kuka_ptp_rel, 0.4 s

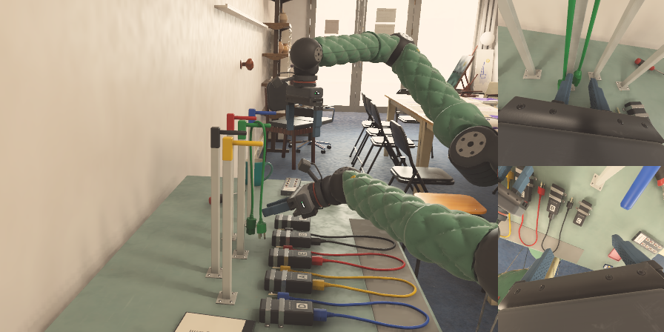R joints 36 126 -24 126 123 -86 17, 413 -582 298, 0 0 -100, 0 -100 0, 110. L joints 89 -4 -94 106 24 -60 80, 596 -467 125, 57 -71 -41, -78 -63 1, 31. Torso joints 465. Camera 1237 466 525, -51 -82 -25, -85 52 2

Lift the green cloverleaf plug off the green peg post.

R: PTP_REL {A1 -0.04, A2 -0.04, A3 -0.10, A4 0.11, A5 -0.12, A6 0.14, A7 0.07}
L: PTP_REL {A1 -0.61, A2 -5.28, A3 0.00, A4 -3.48, A5 -1.31, A6 -13.33, A7 6.27}
L: GRIP(28.0)
SET_torso({t1 1.7})
